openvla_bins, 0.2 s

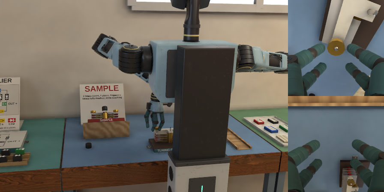R 356 66 1711, -11 96 25, 20 27 -94, 50, tips 18 -33 131, 19 33 131, -19 33 131, -19 -33 131. L 47 150 1608, -10 97 22, 47 24 -85, 34, tips 19 25 131, 19 -25 131, -19 -25 131, -19 25 131. Base. Camera 666, 2 -96 -26

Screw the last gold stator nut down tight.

128 128 128 128 128 128 114 128 128 128 128 128 128 128 128 128 128 128 128 133 129 125 130 48 106 77 128 128 128 128 128 128 128 128 128 128 128 128 128 128 128
